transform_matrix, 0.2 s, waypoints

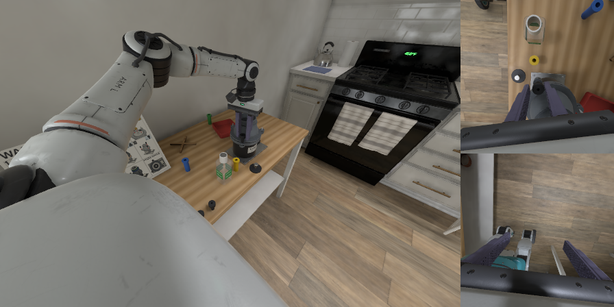R 312 -203 355, 0 0 -100, 0 -100 0, 128. L 565 411 172, 0 0 -100, -22 97 0, 35. Base. Head 45 42. Camera 129 59 564, 53 52 -67, 71 -71 0
right matrix: 1.000 0.000 0.000 0.312 0.000 -1.000 0.001 -0.203 0.000 -0.001 -1.000 0.355; gripper: 0.128
left matrix: -0.975 -0.223 0.005 0.565 -0.223 0.975 -0.003 0.411 -0.004 -0.004 -1.000 0.172; gripper: 0.035
base: 0.000 0.000 0.000
head: 0.783 0.732

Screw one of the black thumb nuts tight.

left matrix: -0.973 -0.230 0.003 0.565 -0.230 0.973 -0.002 0.412 -0.002 -0.003 -1.000 0.171; gripper: 0.041
